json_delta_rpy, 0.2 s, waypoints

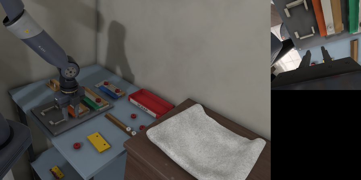R 253 -223 74, 1 1 -100, 84 -55 0, 38. Camera -380 -543 652, 84 9 -53, 17 -98 10

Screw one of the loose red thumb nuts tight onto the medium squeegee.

{"arm": {"position": {"x": -50.3, "y": -32.7, "z": -3.1}, "rotation": {"roll": -0.2, "pitch": 0.4, "yaw": 0.0}}}
